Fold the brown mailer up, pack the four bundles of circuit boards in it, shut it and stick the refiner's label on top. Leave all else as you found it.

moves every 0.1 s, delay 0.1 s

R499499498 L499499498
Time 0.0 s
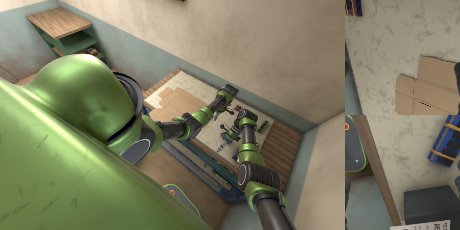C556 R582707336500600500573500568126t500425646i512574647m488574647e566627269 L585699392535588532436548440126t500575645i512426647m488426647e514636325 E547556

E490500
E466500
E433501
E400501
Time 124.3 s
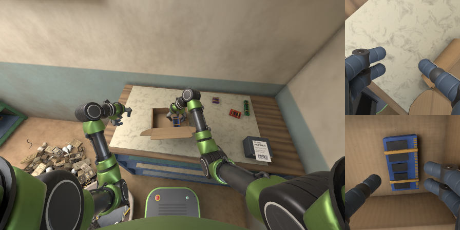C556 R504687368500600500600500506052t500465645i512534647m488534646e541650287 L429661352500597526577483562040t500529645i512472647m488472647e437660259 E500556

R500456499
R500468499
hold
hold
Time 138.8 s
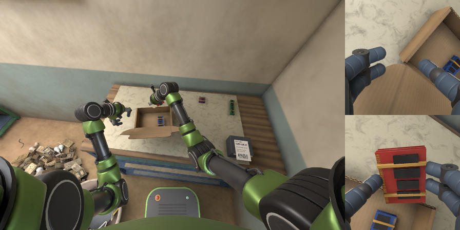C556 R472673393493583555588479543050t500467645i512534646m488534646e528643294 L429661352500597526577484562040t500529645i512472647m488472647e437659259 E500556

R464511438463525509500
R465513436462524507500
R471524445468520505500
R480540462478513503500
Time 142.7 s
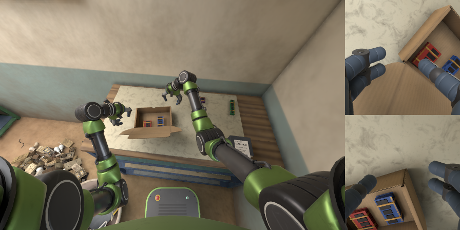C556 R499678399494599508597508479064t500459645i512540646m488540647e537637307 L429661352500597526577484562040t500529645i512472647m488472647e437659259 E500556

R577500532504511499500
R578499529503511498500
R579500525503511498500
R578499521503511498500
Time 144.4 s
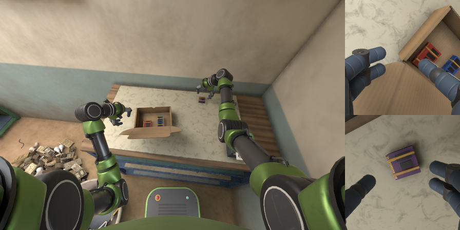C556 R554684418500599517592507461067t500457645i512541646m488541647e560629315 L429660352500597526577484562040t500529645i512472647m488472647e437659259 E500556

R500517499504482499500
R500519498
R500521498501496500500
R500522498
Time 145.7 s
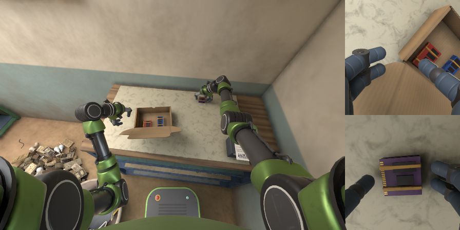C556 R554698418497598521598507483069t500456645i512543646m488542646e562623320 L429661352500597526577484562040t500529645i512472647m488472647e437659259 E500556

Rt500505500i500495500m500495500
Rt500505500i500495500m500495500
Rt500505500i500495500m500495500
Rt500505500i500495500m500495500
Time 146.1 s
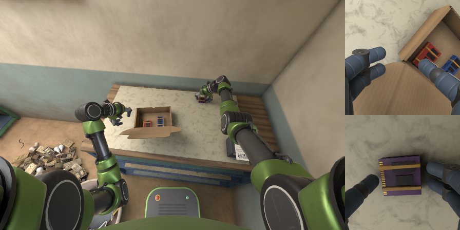C556 R554698418497598521598507483058t500463646i512536646m488539646e562623320 L429660352500597526577484562040t500529645i512472647m488472647e437659259 E500556

Rt500505500i500495500m500495500
Rt500505500i500495500m500495500
Rt500505500i500495500m500495500
Rt500502500i500495500m500495500
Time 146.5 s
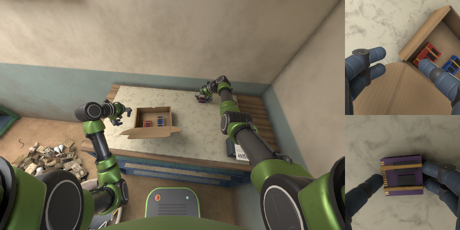C556 R554698418497598521598507483048t500468646i512531647m488534646e562623320 L429660352500597526577484562040t500529645i512472647m488472647e437659259 E500556

Rt500499500i500501500m500495500
Ri500501500
Rt500504499i500497499m500499500
Rt500512497i500492498m500495499
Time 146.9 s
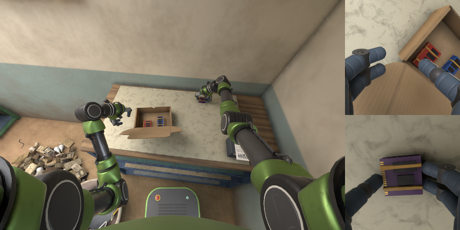C556 R554698418497598521598507483047t500467646i512531647m488531646e562623320 L429660352500597526577484562040t500529645i512472647m488472647e437659259 E500556

Rt500517495i500488497m500490498
Rt500517495i500486497m500488497
R500489499
R499472500t500515496
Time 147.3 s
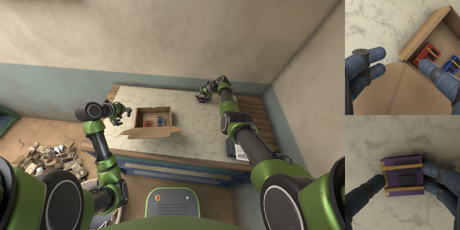C556 R554698418497598521598507483043t500471644i512530646m488531646e562623320 L429660352500597526577484562040t500529645i512472647m488472647e437659259 E500556

R499450500
R497433499
R483433497500499500500
R458448494500498499500
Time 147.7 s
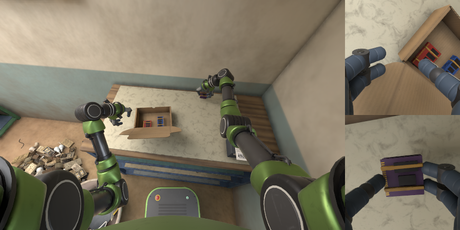C556 R554683418497598522598507483043t500471644i512530646m488531646e561626317 L429660352500597526577484562040t500529645i512472647m488472647e437659259 E500556

R435470490499496499500
R420486488499495499500
R415495485499495499500
R414499481500495499500
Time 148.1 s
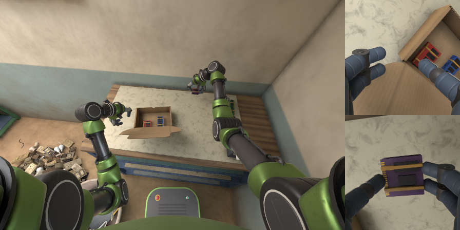C556 R533673416497598521599506487043t500471644i512530646m488531646e554628316 L429661352500597526577484562040t500529645i512472647m488472647e437659259 E500556

R415499477500495500500
R416499473500495500500
R417499470500495500500
R418499466500495500500
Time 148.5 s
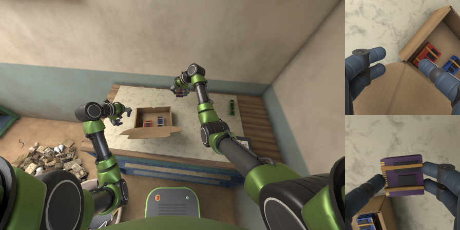C556 R506673409497598520600505493043t500471644i512530646m488531646e541632312 L429661352500597526577484562040t500529645i512472647m488472647e437659259 E500556

R420499463500495501500
R422498459500495501500
R424498456501495502500
R426497453501495502500
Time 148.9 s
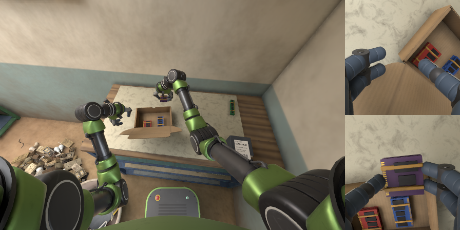C556 R479672398495598520600505499043t500471644i512530646m488531646e530634307 L429661352500597526577484562040t500529645i512472647m488472647e437659259 E500556

R433506453501495502500
R443521458500496502500
R459539467500497501500
R477552481500498501500
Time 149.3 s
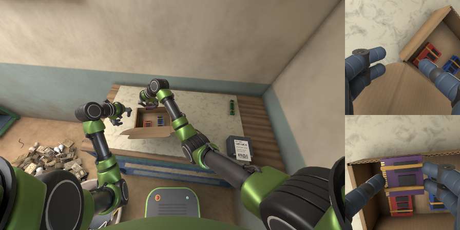C556 R457676384493598521600507504043t500471644i512530646m488531646e522638299 L429661352500597526577484562040t500529645i512472647m488472647e437659259 E500556

R491555491
R500551497
R501538498
R502521498
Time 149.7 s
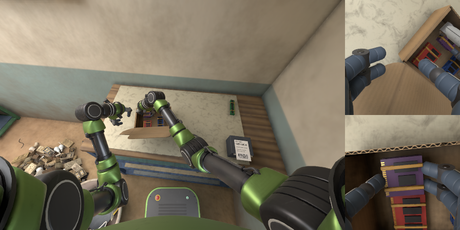C556 R453693380492598520600507505043t500471644i512530646m488531646e521639296 L429661352500597526577484562040t500529645i512472647m488472647e437659259 E500556

hold
hold
hold
R501499499
hold
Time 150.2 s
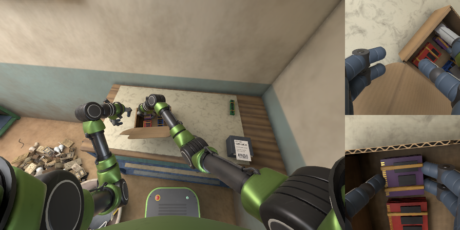C556 R453697380492597521600507505043t500471644i512530646m488531646e521640296 L429661352500597526577484562040t500529645i512472647m488472647e437659259 E500556

hold
hold
R502499499
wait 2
Rt500507499i500493499m500493499
Rt500499500i500499500m500499500
Rt500499500i500501500m500502500
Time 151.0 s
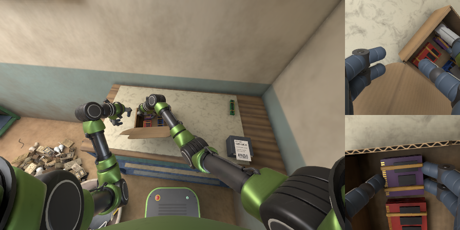C556 R453697380492597521600507505044t500470645i512531646m488531646e521640296 L429661352500597526577484562040t500529645i512472647m488472647e437659259 E500556

Rt500498500i500503500m500503500
Rt500497500i500504500m500504500
Rt500494500i500505500m500505500
Rm500503500
hold
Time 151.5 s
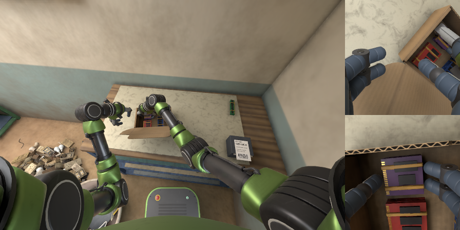C556 R454697380492597521600507505052t500466645i512535647m488535646e521640296 L429661352500597526577484562040t500529645i512472647m488472647e437659259 E500556

hold
hold
R501495499
R501488499
R501475499
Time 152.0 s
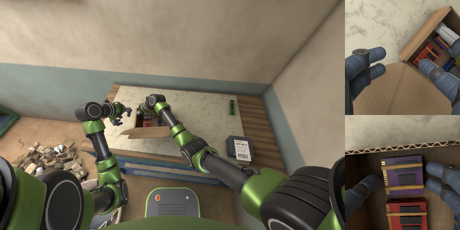C556 R454697380492598521600507505057t500463645i512537646m488537646e521640296 L429661352500597526577484562040t500529645i512472647m488472647e437659259 E500556

R500460499
R504447503502499499500
R511438511505497497500
R525444524511494492500
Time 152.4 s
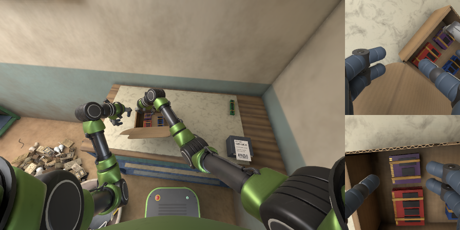C556 R454684381492597522600507506057t500463645i512537646m488537646e521640296 L429661352500597526577484562040t500529645i512472647m488472647e437659259 E500556

R541460540518489487500
R554478551523485482500
R561487557526482479500
R564489558526480477500
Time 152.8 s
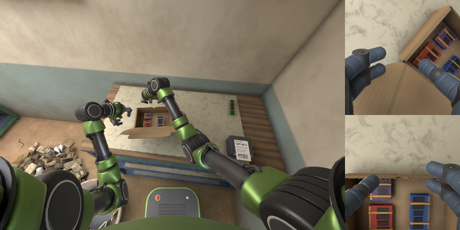C556 R467671394502592540598490518057t500463645i512537646m488537646e522638300 L429661352500597526577484562040t500529645i512472647m488472647e437659259 E500556

R566488557525478475500
R567487553523476473500
R568486550522475471500
R568485546519474469500
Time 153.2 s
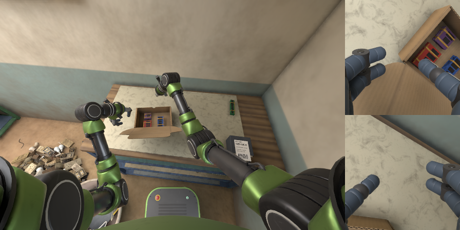C556 R489667414512575566584457534057t500463645i512537646m488537646e527636304 L429661352500597526577484562040t500529645i512472647m488472647e437659259 E500556

R568485541517473468500
R566486536513471467500
R565489531510471466500
R564491525507470466500
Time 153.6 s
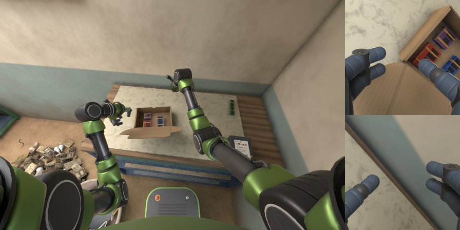C556 R511663428512556582549425544057t500463645i512537646m488537646e534635307 L429661352500597526577484562040t500529645i512472647m488472647e437659259 E500556

R564494519504470466500
R564498513500470466500
R565501508496470467500
R565504503493470467500
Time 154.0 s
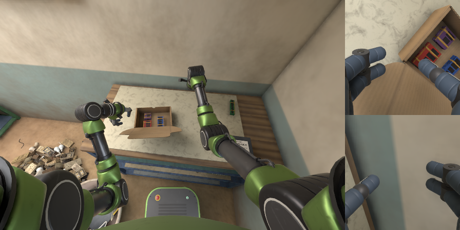C556 R531661434503550587501413550057t500463645i512537646m488537646e541634310 L429661352500597526577484562040t500529645i512472647m488472647e437659259 E500556

R566507497490470468500
R567510490486470469500
R569513483483471470500
R571514477480472471500
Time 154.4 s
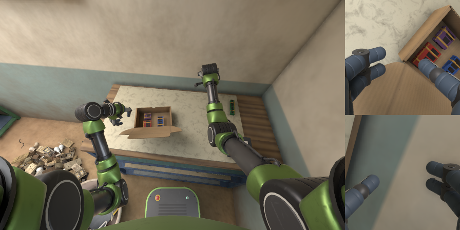C556 R553664433494560580454428551057t500463645i512537646m488537646e549632312 L429661352500597526577484562040t500529645i512472647m488472647e437659259 E500556

R573514471477472473500
R574513465474473475500
R575512459472474477500
R574510454470476479500
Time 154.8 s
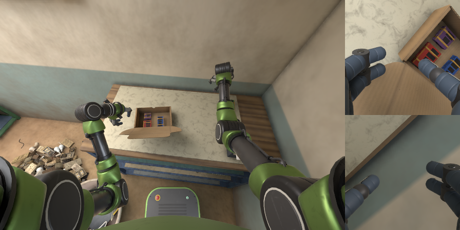C556 R576669424493581559421460546057t500463645i512537646m488537646e557631314 L429661352500597526577484562040t500529645i512472647m488472647e437659259 E500556

R572508450469478482500
R565510450470481485500
R555516455473484488500
R539524466480489492500
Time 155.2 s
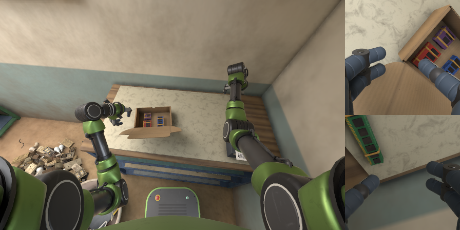C556 R600673408500596528406490533057t500463645i512537646m488537646e565630314 L429660352500597526577484562040t500529645i512472647m488472647e437659259 E500556

R523532479488493495500
R509530490
hold
R500508498
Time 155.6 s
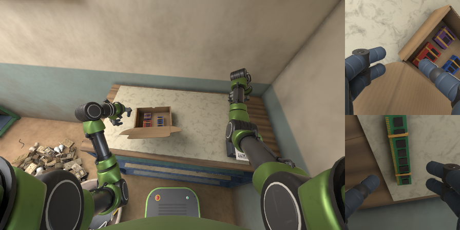C556 R607683401503599514403500525057t500463645i512537646m488537646e568630313 L429660352500597526577484562040t500529645i512472647m488472647e436659259 E500556

hold
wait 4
R499499499
R498499499
hold
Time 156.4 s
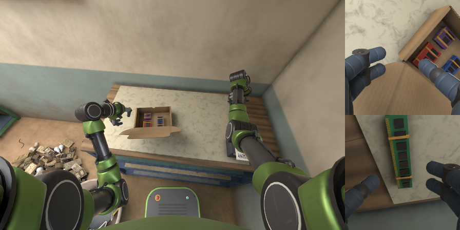C556 R608684400504599514403500525057t500463645i512537646m488537646e568630313 L429660352500597526577484562040t500529645i512472647m488472647e437659259 E500556

hold
hold
R500513498t500502500i500497500m500497500
R500527498500499500500t500504500
